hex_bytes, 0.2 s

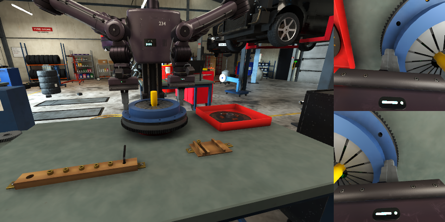R -172 178 646, 0 100 1, -98 1 -22, 0. L 60 177 701, 0 100 0, -97 0 -24, 0. Base. Camera 1135, 0 29 96, 100 1 0

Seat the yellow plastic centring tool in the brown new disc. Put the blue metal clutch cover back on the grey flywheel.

7FD7FD82E800800800FFF801804837800800800FF7800800800
